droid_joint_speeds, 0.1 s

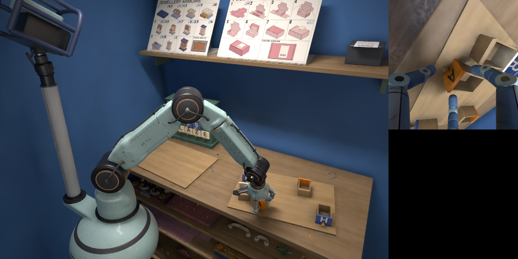R joints 56 42 99 44 35 -102, 371 -420 57, 35 6 -94, 92 17 35, 71, tips 0 -43 147, 37 22 146, -38 22 146. Torso joints 307. Base. Camera -456 -702 871, 72 52 -47, 56 -83 -6

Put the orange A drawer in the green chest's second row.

[-0.02, 0.07, -0.01, 0.07, -0.06, -0.06, 0.50, 0.000, 0.000, 0.000, 0.000, 0.000, 0.000, 0.000, 0.000, 0.000, 0.000, 0.000, 0.000, 0.00]
